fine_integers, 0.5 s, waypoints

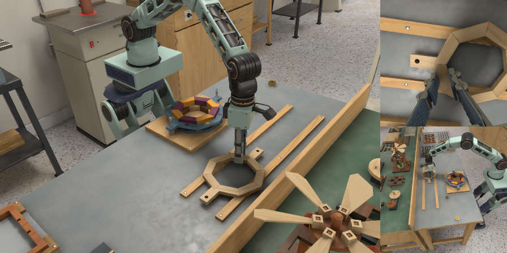R 644 -151 34, 0 -1 -100, 40 -92 1, 23. Base. Camera 1081 -785 662, -59 58 -56, 73 68 -5
64356,-15106,3390,30667,6440,8,2304,0,0,0

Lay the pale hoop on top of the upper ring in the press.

52873,-9155,11409,30631,6445,-123,1190,-6,-1,0
